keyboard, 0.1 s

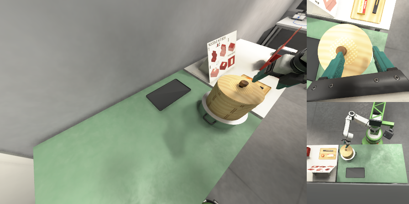R 451 268 310, 24 87 42, 87 0 -50, 70. Base. Head -24 52. Camera 576, 0 79 61, 100 0 0

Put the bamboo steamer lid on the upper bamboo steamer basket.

> d12 r1 s16 e3 z24
